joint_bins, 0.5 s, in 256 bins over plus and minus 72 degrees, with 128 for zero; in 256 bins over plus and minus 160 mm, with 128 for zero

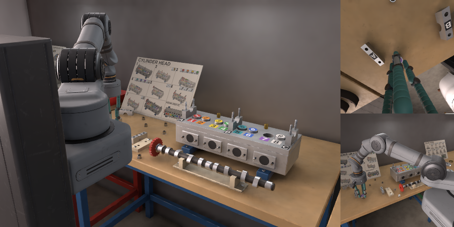R joints -48 7 66 68 -14 53 22, 527 423 855, 1 1 -100, 8 -100 -1, 34. Torso joints 822. Base. Camera -318 -538 1359, 75 56 -34, 60 -80 0

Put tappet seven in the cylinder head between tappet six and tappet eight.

134 133 105 154 130 124 118 45 128 128 128 128
